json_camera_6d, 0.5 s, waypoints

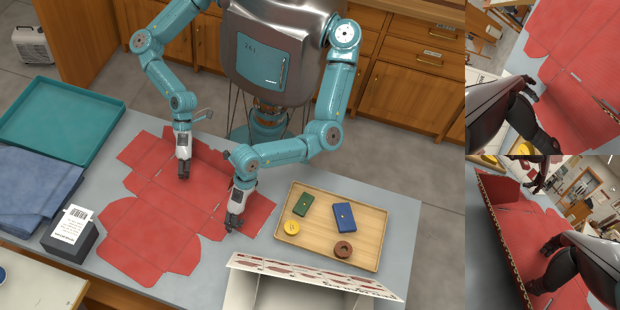R -153 33 1578, -3 59 81, -6 81 -59, 68, tips 15 5 125, 21 89 125, 4 89 125. L 37 164 1450, 31 34 89, 45 -87 18, 96, tips 15 36 106, 21 -130 107, 4 -86 119. Base. Camera 1337, 3 -57 -82
{"right": {"position": [-0.153, 0.033, 1.578], "rotation": [0.997, 0.070, -0.012, -0.063, 0.805, -0.590], "gripper": 0.068, "thumb": [0.015, 0.005, 0.125], "index": [0.021, 0.089, 0.125], "middle": [0.004, 0.089, 0.125]}, "left": {"position": [0.037, 0.164, 1.450], "rotation": [-0.836, -0.349, 0.424, 0.454, -0.874, 0.176], "gripper": 0.096, "thumb": [0.015, 0.036, 0.106], "index": [0.021, -0.130, 0.107], "middle": [0.004, -0.086, 0.119]}, "base": [0.000, 0.000, 0.000]}

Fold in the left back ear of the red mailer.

{"right": {"position": [-0.155, 0.038, 1.589], "rotation": [0.998, 0.063, -0.001, -0.051, 0.799, -0.599], "gripper": 0.064, "thumb": [0.017, 0.008, 0.125], "index": [0.021, 0.088, 0.126], "middle": [0.004, 0.089, 0.125]}, "left": {"position": [0.030, 0.181, 1.477], "rotation": [-0.836, -0.350, 0.423, 0.454, -0.874, 0.174], "gripper": 0.096, "thumb": [0.014, 0.036, 0.106], "index": [0.021, -0.130, 0.107], "middle": [0.004, -0.062, 0.112]}, "base": [0.000, 0.000, 0.000]}
